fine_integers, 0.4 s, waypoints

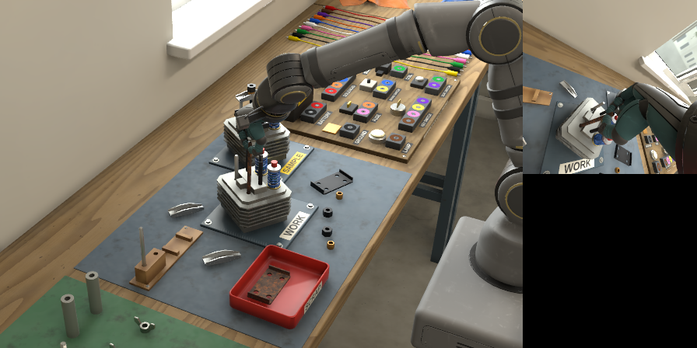R 533 42 164, 0 0 -100, 81 -59 0, 0, tips 15 29 90, 16 45 92, 5 37 55. Base. Camera 9 1082 887, 36 -75 -55, -90 -44 2
53319,4227,16388,27979,14280,-30,0,1453,2921,9015,1567,4494,9170,534,3661,5535,0,0,0

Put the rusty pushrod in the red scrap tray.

53462,4472,23551,27651,14899,-28,9,1480,3179,8880,1671,4188,9055,528,3659,5512,-3,-9,-3
